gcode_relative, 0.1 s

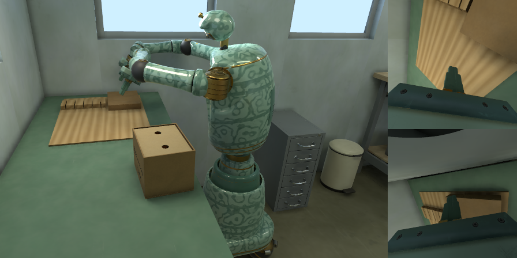R 763 -236 113, 50 17 -85, -72 -46 -52, 0. L 612 48 132, 38 41 -83, -62 -55 -56, 0. Base. Camera -78 1346 617, 21 -88 -43, -97 -25 4

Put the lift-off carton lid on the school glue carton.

T1 G91 G1 X0.2 Y-0.8 Z-6.0 A0.1 B-0.2 C0.2 S0.0
T2 G91 G1 X3.6 Y-10.9 Z-4.5 A0.6 B1.2 C-3.2 S0.0
